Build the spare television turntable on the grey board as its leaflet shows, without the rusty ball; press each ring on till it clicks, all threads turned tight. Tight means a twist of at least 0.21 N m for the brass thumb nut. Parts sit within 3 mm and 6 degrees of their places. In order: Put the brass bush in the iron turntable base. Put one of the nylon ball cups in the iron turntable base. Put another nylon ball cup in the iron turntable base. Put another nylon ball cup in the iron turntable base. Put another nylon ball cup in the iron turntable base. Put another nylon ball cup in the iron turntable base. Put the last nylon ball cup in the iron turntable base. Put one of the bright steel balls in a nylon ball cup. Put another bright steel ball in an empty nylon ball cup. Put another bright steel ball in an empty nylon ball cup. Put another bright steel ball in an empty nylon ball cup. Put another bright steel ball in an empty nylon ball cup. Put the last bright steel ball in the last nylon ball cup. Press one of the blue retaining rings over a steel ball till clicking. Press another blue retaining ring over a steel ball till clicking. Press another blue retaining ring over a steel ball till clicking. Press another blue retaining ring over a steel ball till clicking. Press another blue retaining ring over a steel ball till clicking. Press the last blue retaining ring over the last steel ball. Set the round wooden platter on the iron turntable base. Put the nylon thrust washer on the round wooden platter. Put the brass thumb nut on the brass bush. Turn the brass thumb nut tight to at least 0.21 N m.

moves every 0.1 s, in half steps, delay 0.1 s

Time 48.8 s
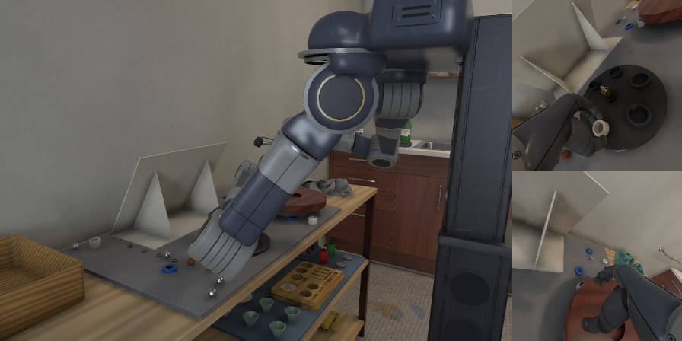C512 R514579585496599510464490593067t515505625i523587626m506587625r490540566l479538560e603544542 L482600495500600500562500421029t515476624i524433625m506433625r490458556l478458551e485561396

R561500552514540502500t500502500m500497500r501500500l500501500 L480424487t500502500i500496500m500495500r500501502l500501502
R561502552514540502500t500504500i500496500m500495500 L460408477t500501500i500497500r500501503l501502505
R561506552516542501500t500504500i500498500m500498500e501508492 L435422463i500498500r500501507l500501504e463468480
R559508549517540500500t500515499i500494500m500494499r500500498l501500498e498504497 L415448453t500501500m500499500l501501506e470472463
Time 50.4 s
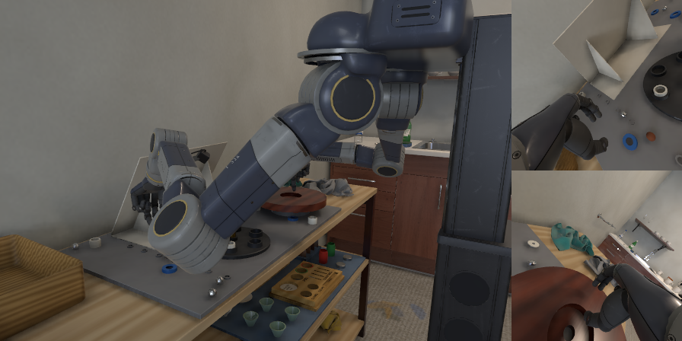C512 R539587608507595530519469593048t515515624i524578626m506578625r490540566l479539560e604550537 L438579472500600500562500422038t515480624i524427625m506427625r490460566l479461560e476551379

hold
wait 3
R500512500
R500528500
R502532503
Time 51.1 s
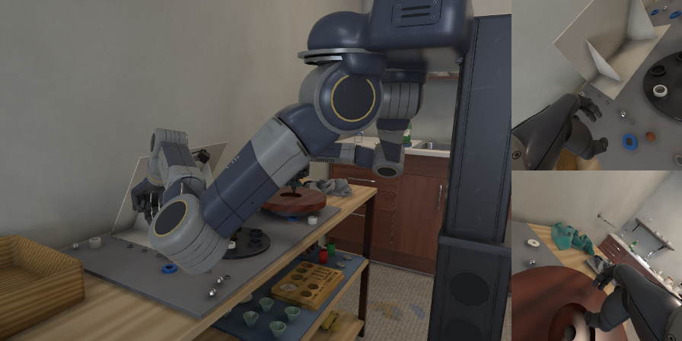C512 R538590608507595530519469593048t515515624i524578626m506578625r490540566l479539560e603551537 L439579472500600500562500422038t515480624i524427625m506427625r490460566l479461560e476551379

R504524509
R509512516
R516502521
R518498524
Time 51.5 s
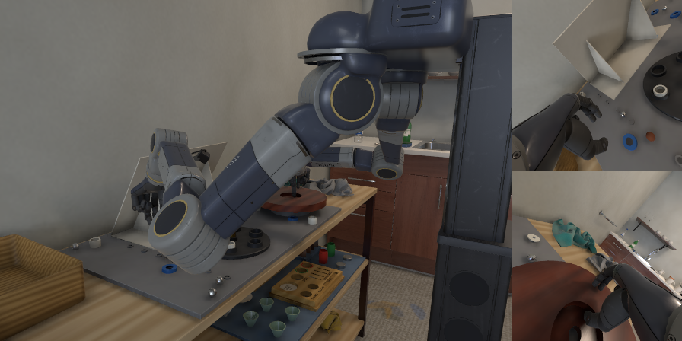C512 R540594611507595530519469593049t515514624i524578626m506578625r490540566l479539560e603551536 L438579472500600500562500422038t515480624i524427625m506427625r490460566l479461560e476551379

R519498526t500501500e504488509
R520498527e504486509 L502500499
R520500527t499504500e503490508
R519498526t499504500
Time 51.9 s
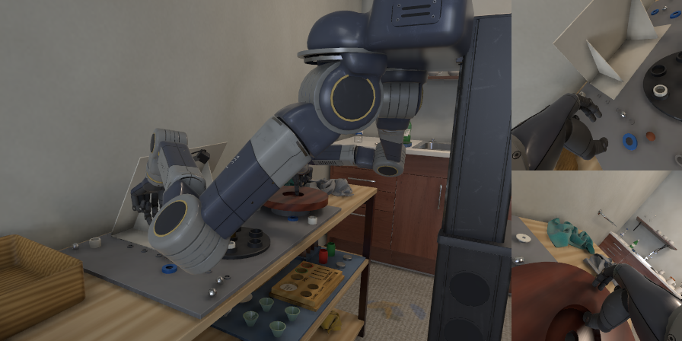C512 R544593617507595530519469593050t516513624i524578626m506578625r490540566l479539560e605549538 L439579472500600500562500422038t515480624i524427625m506427625r490460566l479461560e476551379

R519498526
R516498525t499504500
R514496519501500502500
R505490504
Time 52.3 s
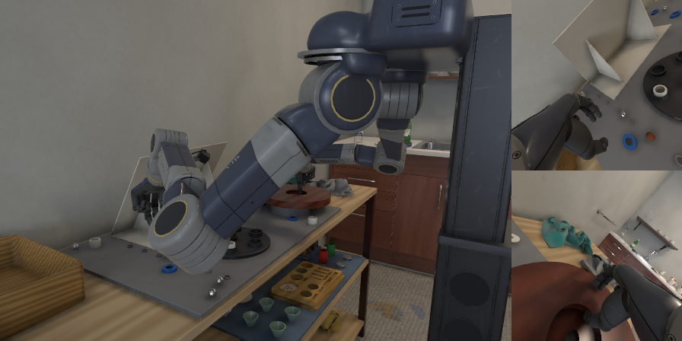C512 R547593623506595530520469593048t515515625i524578626m506578625r490540566l479539560e605548538 L439579472500600500562500422038t515480624i524427625m506427625r490460566l479461560e476551379

R497480490t499503500
R495468486
R494462489t500499500
R497468492t500498500e500486510
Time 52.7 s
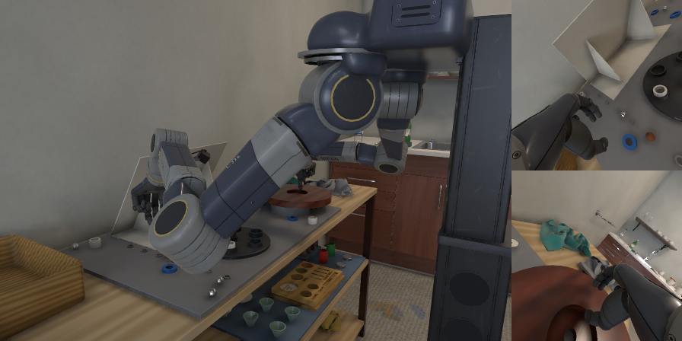C512 R546588621506595531520469593046t515518625i524578626m506578625r490540566l479539560e606547539 L439579472500600500562500422038t515480624i524427625m506427625r490460566l479461560e476551379

R499476496
hold
hold
R500498497
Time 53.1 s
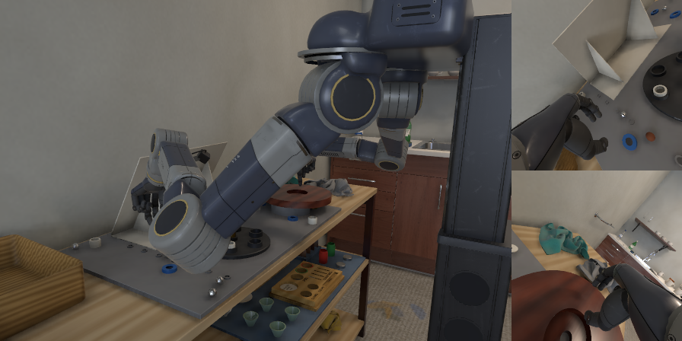C512 R546585621506595530520469593047t514516625i524578626m506578625r490540566l479539560e606545540 L439579472500600500562500422038t515480624i524427625m506427625r490460566l479461560e476551379

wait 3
R503498468496506501500
R505498436491510502500i500499500m500499500
R506496408487514502500e507522480
R507496390484518505500t501501500e505524476
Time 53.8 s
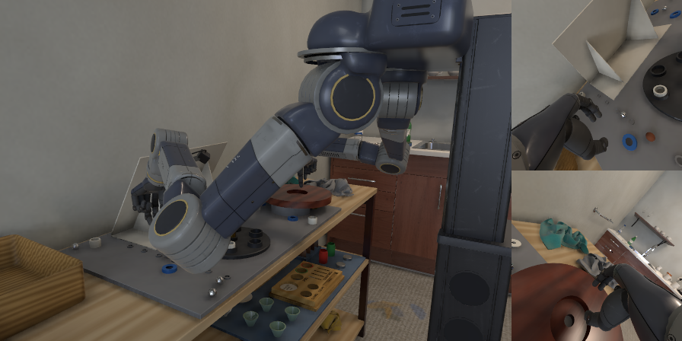C512 R546585612507596526525473593047t514516625i524578626m506578625r490540566l479539560e607547538 L439579472500600500562500422038t515480624i524427625m506427625r490460566l479461560e476551379

R509498381482520506500e502528473
R509500378482520506500i500499500e497530470
R509504381482520506500t500501500m500499500e493534468
R509508386484520505500m500499500e492534466
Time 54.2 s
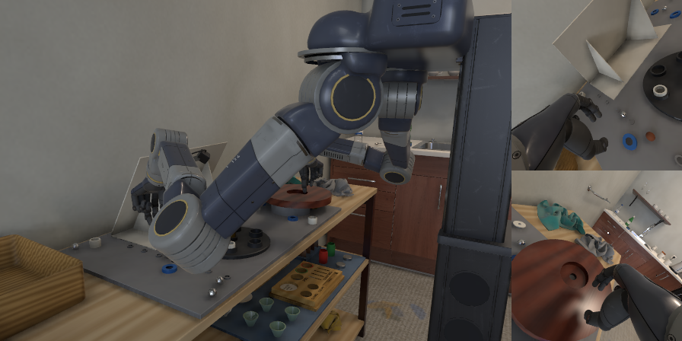C512 R548585583504599512541488590045t515517625i524577626m506577625r490540566l479539560e608556529 L439579472500600500562500422038t515480624i524427625m506427625r490460566l479461560e476551379

R509520396484518505500i500499500m500499500e493534460
R507530410486514505500e496534455
R507542432491510504500e499530456
R505548454492508503500e501522462
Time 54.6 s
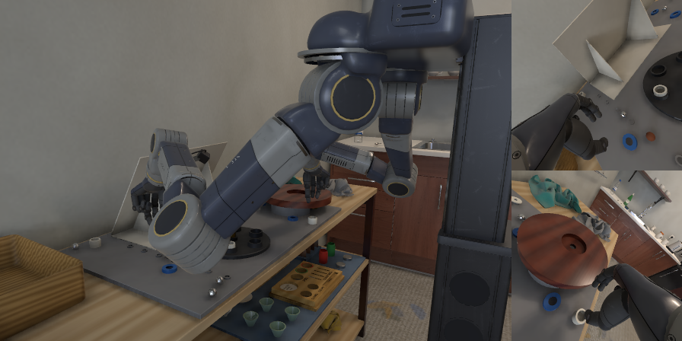C512 R549591563501600502551498586044t515517625i524576626m506576625r490540566l479539560e608563519 L439580472500600500562500422038t515480624i524427625m506427625r490460566l479461560e476551379

R504544475
R502536489
R501520494
hold
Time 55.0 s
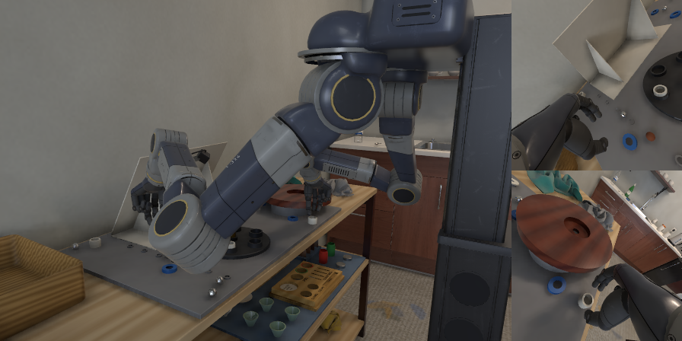C512 R550599560500600500552500585044t515517625i524576626m506576625r490540566l479539560e609565515 L438579472500600500562500422038t515480624i524427625m506427625r490460566l479461560e476551379

R502500499
hold
R502502499
R502514499498502501500
R501528502t500504500i500495500m500496500
R501530502t500511500i500494500m500489500
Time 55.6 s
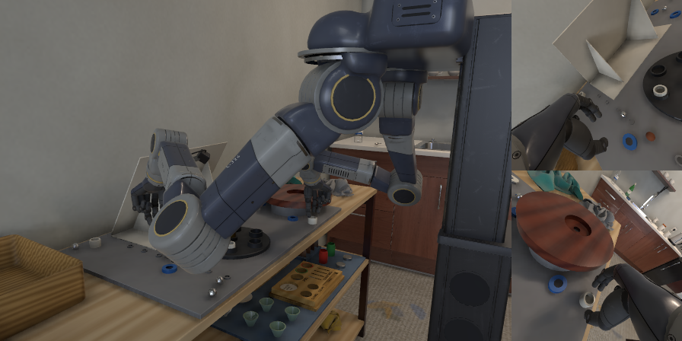C512 R550601560500600500553501585044t515517625i524576626m506576625r490540566l479539560e609566513 L439579472500600500562500422038t515480624i524427625m506427625r490460566l479461560e476551379

R502524499i500494500
Rt500505500i500494500m500495500
R500502497i500498500
Rt500505498i500497499m500498499r500500499l500500499
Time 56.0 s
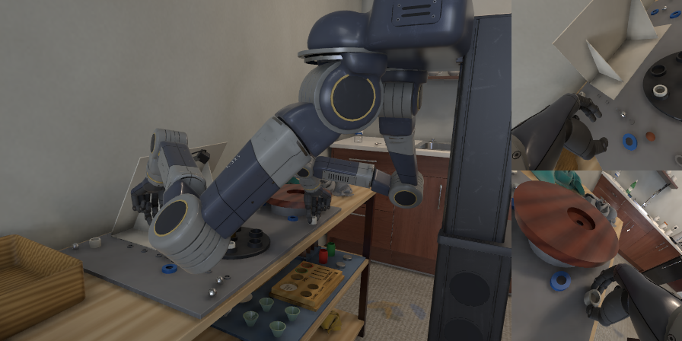C512 R550606560500600499553501585027t515526625i524569626m506567625r490540566l479539560e609566512 L439579472500600500562500422038t515480624i524427625m506427625r490460566l479461560e476551379

Rt501508498m500497499r500500497l500500497
Rt501507498l501500497
Rt500507499i499496499m500496499r500500497
R502494499i499495499r500500497l501501498
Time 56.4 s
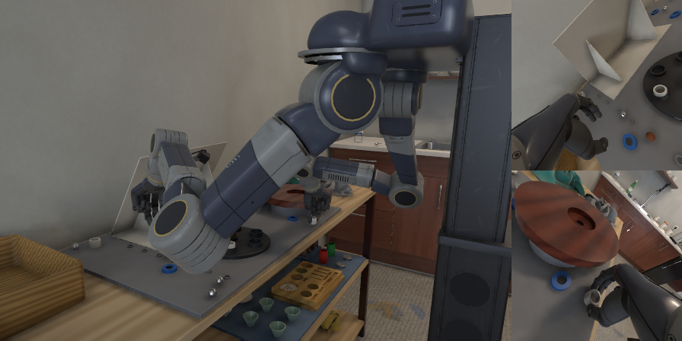C512 R549606560500600499553501585025t515527624i524568625m506567625r490540563l479539557e609566512 L438579472500600500562500422038t515480624i524427625m506427625r490460566l479461560e476551379

R498474497500496500500l500500498
R484452492500488500500i500496499r500500497l500500498e493490528
R450452480500468500500t501508498l500500498e483486540
R416462465500450500500e471484544
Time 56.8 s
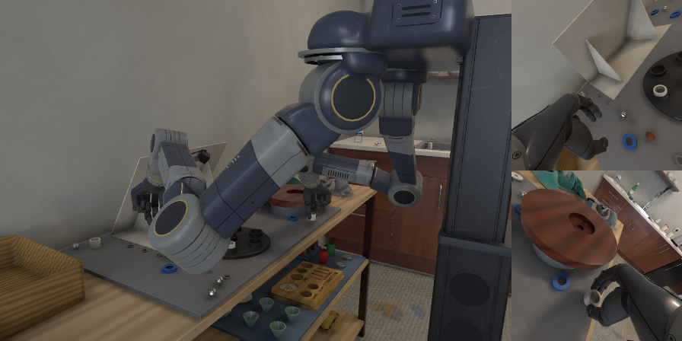C512 R548600559500600499549501587025t515527624i524567625m506566625r490540560l479540555e608565515 L439579472500600500562500422038t515480624i524427625m506427625r490460566l479461560e476551379

R400476457502440499500r500501498l500501498e465484544
R396488458501436502500t501508498i499496499m500496498e463484540
R396496458501436502500t501510498i499495499m500495498r500501498l500501498e460484537
R399498458500436500500t501511497r500501499e458482537
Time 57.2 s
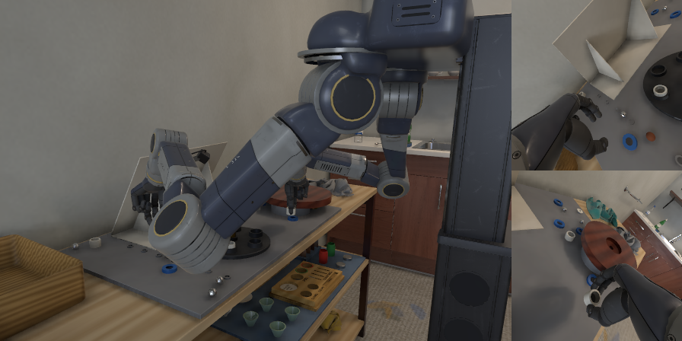C512 R527595552500600500509500600025t515527624i524567625m506566625r490541558l478541552e601562524 L438580472500600500562500422038t515480624i524427625m506427625r490460566l479461560e476551379

R399498458498436501500l500501499e455480536
R399500458500438503500r499501499e454478535
R403502460500440503500i499494499r499501499e453476530
R411502464500444503500e453476528
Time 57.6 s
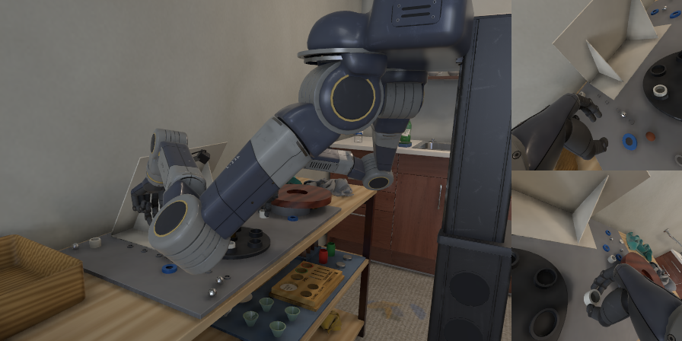C512 R502595541501600500457500590024t515528624i524568625m507566625r490542556l478542551e588556534 L438579472500600500562500422038t515480624i524427625m506427625r490460566l479461560e476551379

R424502472500452503500
R439504475500462503500
R457506482500472503500
R474508489500482503500
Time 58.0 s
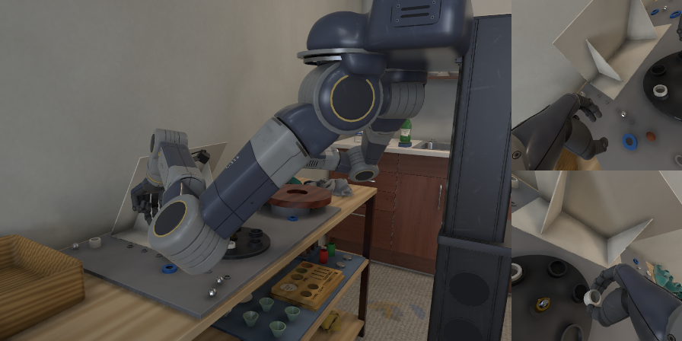C512 R486596535500600500429500571024t515528624i524567626m507566625r490542556l478542551e580552537 L438579472500600500562500422038t515480624i524427625m506427625r490460566l479461560e476551379

R489508496501492502500
hold
hold
R503500500
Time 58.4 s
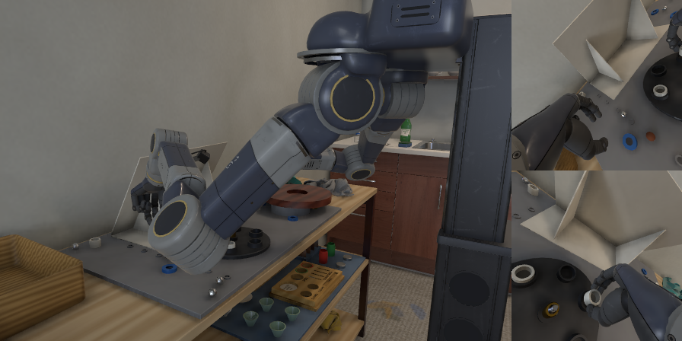C512 R483597534500600501425500566024t515528624i524567626m507566625r490542556l478542551e580552537 L438579472500600500562500422038t515480624i524427625m506427625r490460566l479461560e476551379

hold
hold
R501508502
R502518503
R503520500
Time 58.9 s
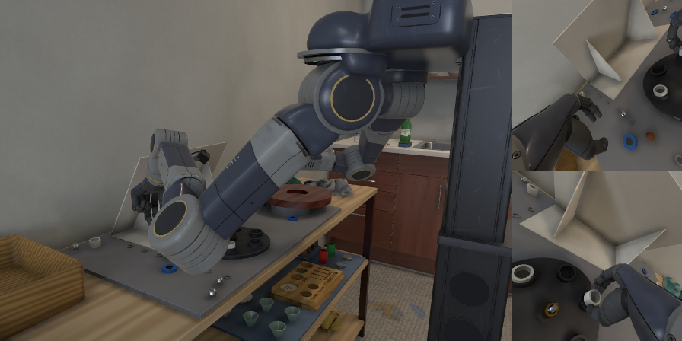C512 R483599535500600500425500567024t515528624i524567626m507566625r490542556l478542551e580553537 L438579472500600500562500422038t515480624i524427625m506427625r490460566l479461560e476551379

R502516499
hold
R502502499t500508498i500495499m499496499r500501500
Rt500510498m499495499
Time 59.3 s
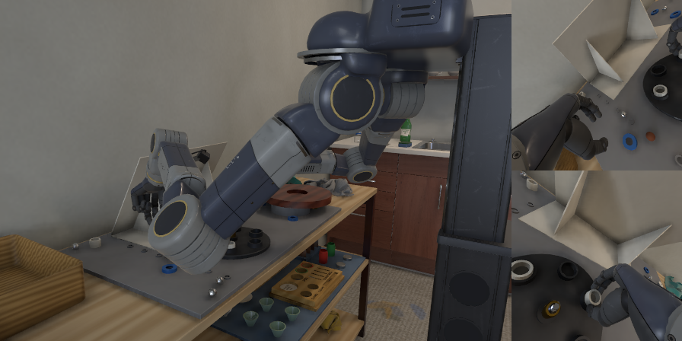C512 R483601535500600501425499567024t515528624i524567626m507566624r490542556l478542551e581554536 L438579472500600500562500422038t515480624i524427625m506427625r490460566l479461560e476551379

Ri499494499
Rt501508498i499496499m500496499
Rt500503500i500499500m500499500
Rt500499500i500501500m500501500
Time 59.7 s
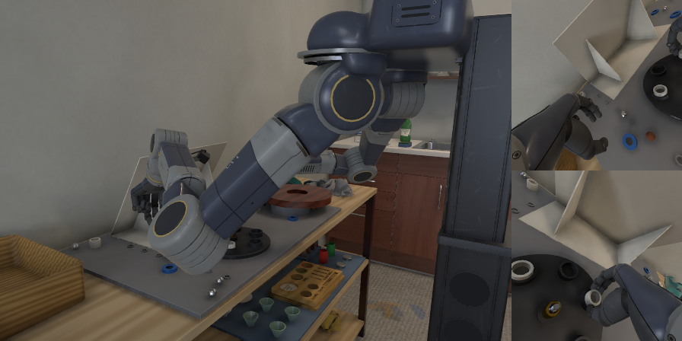C512 R483601535500600501425499566024t515527624i524567626m506566625r490543556l478542551e581554536 L438579472500600500562500422038t515480624i524427625m506427625r490460566l479461560e476551379

Rt500498500i500503500m500503500
Rt500497499i500504500m500504500
R503500500t500496500i500505500m500505501
Ri500504500m500507501r500498503l501498502
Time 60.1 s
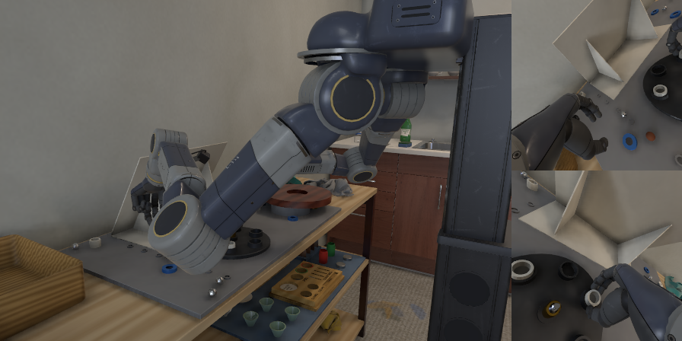C512 R483602535500600501425499567029t515525624i524570626m506567624r490543556l478542551e581554536 L438579472500600500562500422038t515480624i524427625m506427625r490460566l479461560e476551379

Rm500507501r500499503l500499503
Rt500499500m501507502r500498506l501498506
Rm501503501r500500504l500499504
Ri500499500m500499500r500500502l500500502
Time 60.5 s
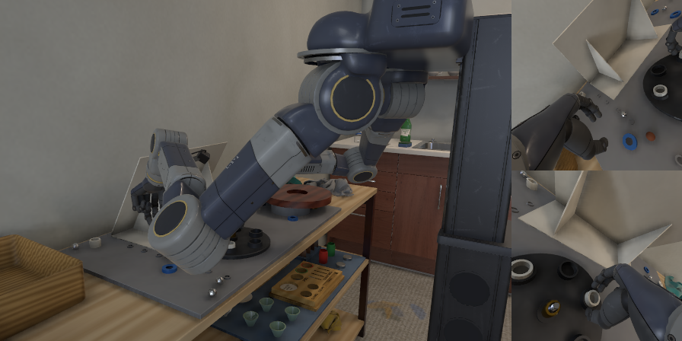C512 R484602535500600501425500567038t515521624i524574626m506575625r490541560l478540554e581554536 L438579472500600500562500422038t515480624i524427625m506427625r490460566l479461560e476551379

R502496499r500500502l500500502
R502492499m500498500r500500502e496490508
R505476506m500499500r500500502
R508462521t500499500i500501500r500500502l501500501
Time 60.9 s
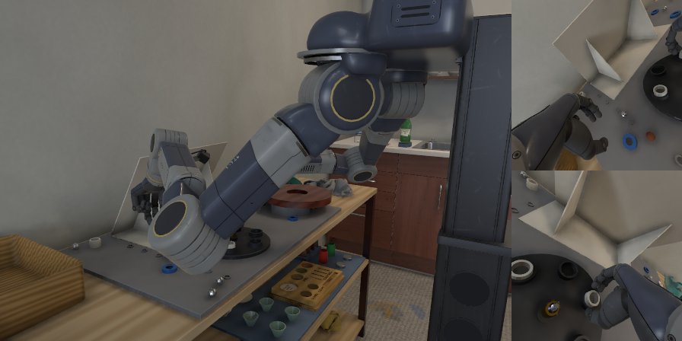C512 R483601535500600500425500567037t515521624i524573626m506574625r490541564l478539558e581553537 L438579472500600500562500422038t515480624i524427625m506427625r490460566l479461560e476551379

R519468563502500496500l501500501
R531482602505500494500t500498500m500501500r500499501e529472526
R536494618506500495500i500501500e535470526
R537498622505500496500m500501500e531470522
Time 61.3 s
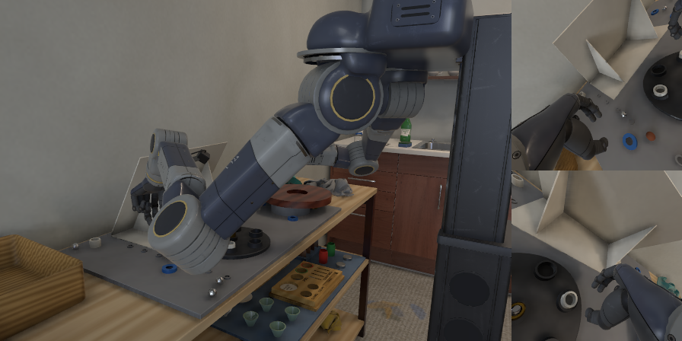C512 R487595548502600502425500567039t515520624i524574626m506573625r490541566l479539559e585549541 L438580472500600500562500422038t515480624i524427625m506427625r490460566l479461560e476551379

R535498621504500495500m500501500e524470519
R536498618506500495500t500499500i500501500m500501500e516470518
R533500608506500495500e509474516
R530502597506500495500m500501500e501478514
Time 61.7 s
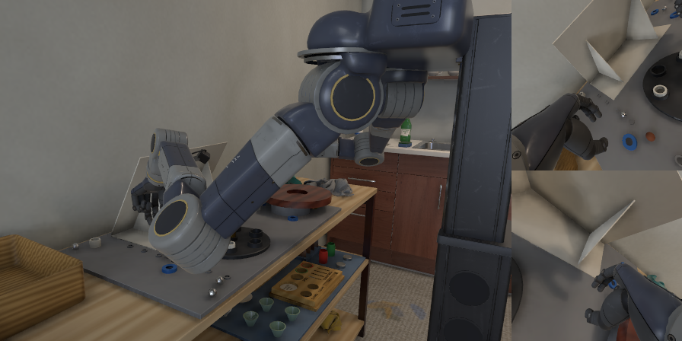C512 R496595578507600507425501566041t515519624i524575626m506575625r490540566l479539559e591541546 L439579472500600500562500422038t515480624i524427625m506427625r490460566l479461560e476551379

R524506582e496484511
R521510564503500498500e493490508
R514514542e492496503
R508516524503500500500e493500500
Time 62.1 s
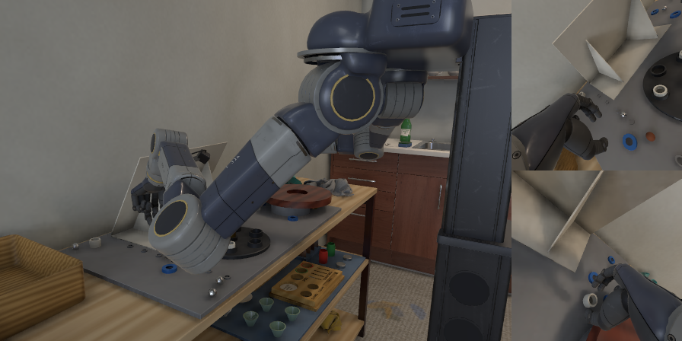C512 R501597594509599509425501566042t515519624i524575626m506576625r490540566l479539559e591538548 L438579472500600500562500422038t515480624i524427625m506427625r490460566l479461560e476551379

R504510509e496502498
hold
R500498497
hold
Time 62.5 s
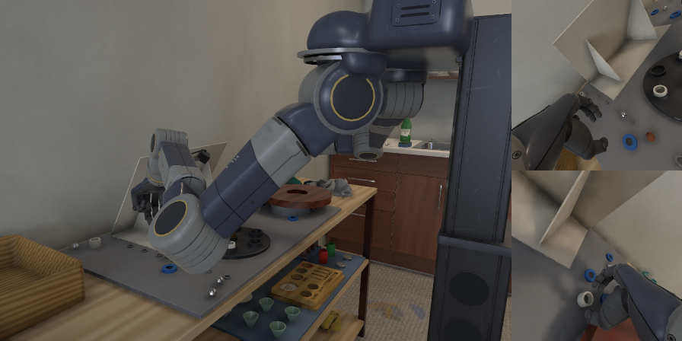C512 R502599597509599510425500566042t515519624i524575626m506576625r490540566l479539559e590538548 L439579472500600500562500422038t515480624i524427625m506427625r490460566l479461560e476551379

hold
hold
R499512496502502499500
R496524495t500504500i500495500m500495500
R499526496t500505500i500494500m500490500
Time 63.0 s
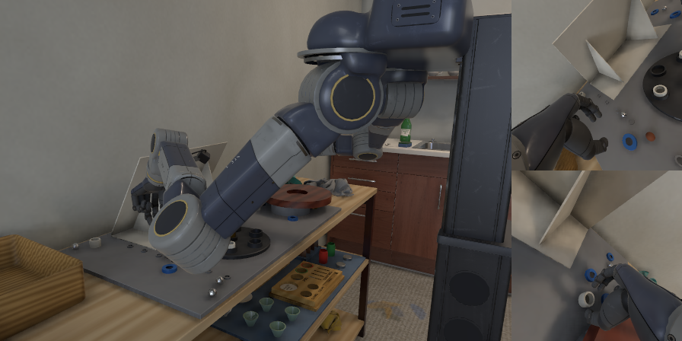C512 R501601597510599510426500567042t515519624i524575626m506576625r490540566l479539559e590539547 L439579472500600500562500422038t515480624i524427625m506427625r490460566l479461560e476551379

R502520499t500505500i500494500m500495500
Rt500504500i500494500m500495500
R502502499t500504500
Rt500504500
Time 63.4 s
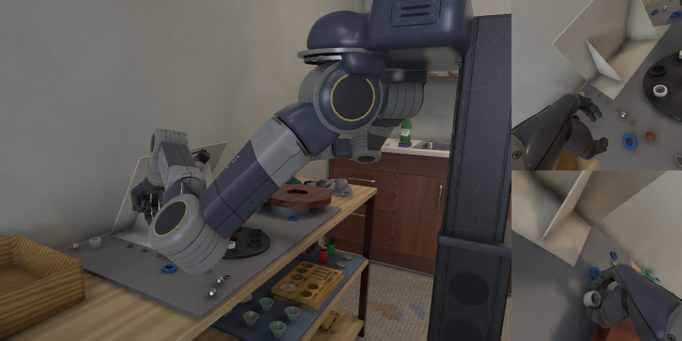C512 R501605597510599510426500567027t515525624i524566626m506567626r490540566l479539559e588541546 L439579472500600500562500422038t515480624i524427625m506427625r490460566l479461560e476551379

Ri500498499m500498499
Rt501507498i499496498m500496498r500501498l500500498
Rt501510497i499494498m500495498r500500497
R502494496i499495499r500500497l501500497
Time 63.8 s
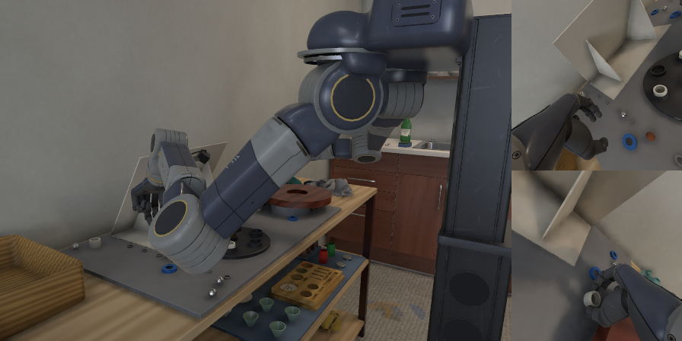C512 R501605597510599510426500567025t515526624i524565625m507566625r490540564l479539558e588541546 L439579472500600500562500422038t515480624i524427625m506427625r490460566l479461560e476551379

R501474492t501511497i499494499m500494498r500500497
R500454480t501511498r500500497l501501498
R500452443r500500497l500500498e520494503
R500462403e524506495
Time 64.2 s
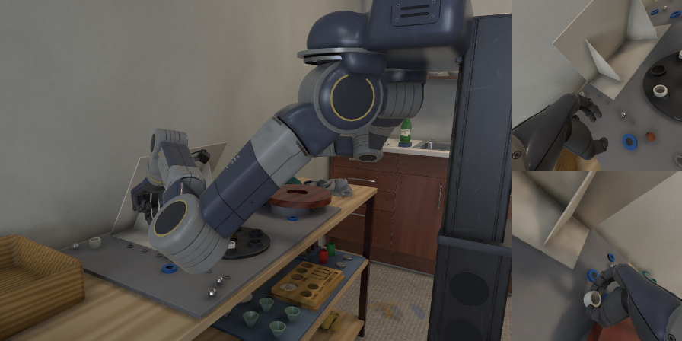C512 R501599594510599510426500567024t515526624i524565625m507566625r490540561l479540555e590540547 L438579472500600500562500422038t515480624i524427625m506427625r490460566l479461560e476551379

R501476382r500501497l500500498e519520486
R501490377e510526480
R499498376e500528480
R499500376r500501498l500501498e493530480
